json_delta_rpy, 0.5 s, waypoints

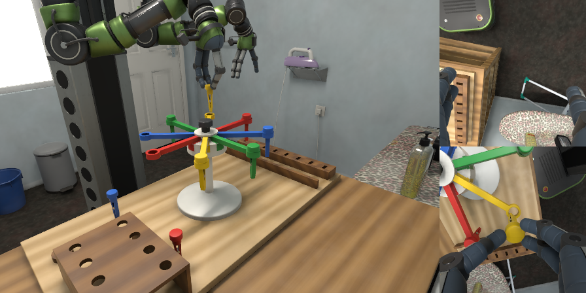R 420 -36 299, -4 0 -100, -91 41 3, 16, tips 0 -16 144, 12 17 147, -12 17 146. L 330 383 260, 0 0 -100, 17 99 0, 126, tips 0 75 145, 12 -74 147, -12 -74 147. Base. Camera 836 -678 449, -48 78 -41, 86 51 -3

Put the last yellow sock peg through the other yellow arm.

{"right": {"position": {"x": -0.2, "y": -0.6, "z": -18.9}, "rotation": {"roll": 1.9, "pitch": 1.7, "yaw": 0.0}, "grip": 0.01, "thumb": {"thumb_x": 0.0, "thumb_y": 5.1, "thumb_z": -1.5}, "index": {"index_x": 0.0, "index_y": -7.0, "index_z": -2.0}, "middle": {"middle_x": 0.0, "middle_y": -6.0, "middle_z": -1.0}}, "left": {"position": {"x": 0.1, "y": 0.1, "z": 0.0}}, "base": {"forward": 0.0, "left": 0.1, "turn_left": 0.0}}
